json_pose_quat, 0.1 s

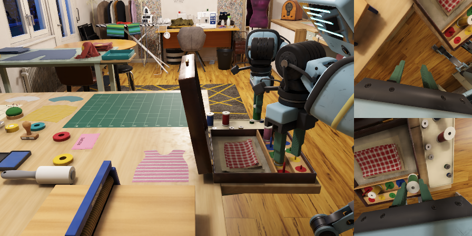R 443 -108 132, 0 -2 -100, 1 -100 2, 30. L 455 300 183, 0 -1 -100, -84 -54 0, 42. Base. Camera 652 885 523, 7 -91 -40, -100 -6 -3
{"right": {"position": [0.443, -0.108, 0.132], "rotation": [0.008, 1.000, 0.003, 0.000], "gripper": 0.030}, "left": {"position": [0.455, 0.300, 0.183], "rotation": [0.003, 0.877, -0.481, 0.002], "gripper": 0.042}, "base": [0.000, 0.000, 0.000]}

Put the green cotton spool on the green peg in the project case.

{"right": {"position": [0.432, -0.074, 0.132], "rotation": [0.006, 1.000, 0.004, -0.001], "gripper": 0.025}, "left": {"position": [0.455, 0.300, 0.182]}}
